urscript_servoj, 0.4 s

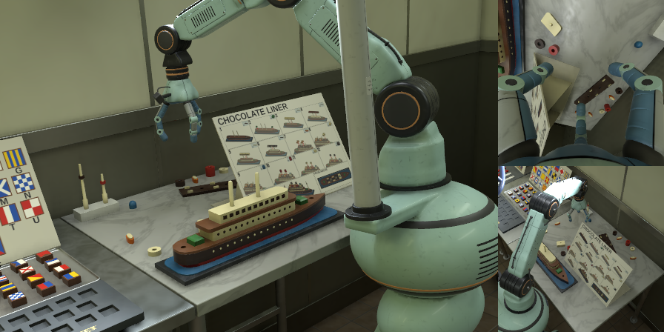R joints -23 34 76 -2 66 34, 525 229 1050, -3 -1 -100, 99 -17 -3, 92, tips 0 -54 146, 47 27 147, -47 27 146. Torso joints 304. Base. Camera -776 1048 1430, 75 -59 -30, -63 -77 -6
servoj([-0.4090, 0.5961, 1.3274, -0.0350, 1.1596, 0.5883])
rq_move(89)
set_thumb([0.000, -0.054, 0.146])
set_index([0.047, 0.027, 0.147])
set_middle([-0.047, 0.027, 0.146])
set_torso([0.304])
set_base([0.000, 0.000, 0.0000])

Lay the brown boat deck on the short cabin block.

servoj([-0.2430, 0.7103, 1.2000, -0.0338, 1.1360, 0.5050])
rq_move(90)
set_middle([-0.046, 0.027, 0.146])
